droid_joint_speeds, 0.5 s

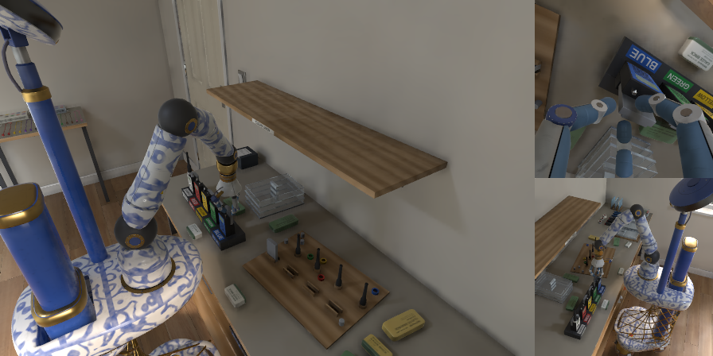R joints 16 24 44 122 -20 39 -50, 411 159 159, 2 8 -100, -2 100 8, 26, tips 0 -19 146, 20 12 146, -18 11 146. Torso joints 529. Base. Camera 14 -806 915, 43 74 -51, 86 -52 -2

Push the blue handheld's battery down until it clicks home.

[0.02, -0.04, 0.03, -0.01, 0.04, 0.04, -0.02, 0.83, 0.000, 0.000, 0.000, -0.010, -0.005, 0.000, 0.002, -0.002, 0.000, 0.000, 0.000, 0.000, 0.000]
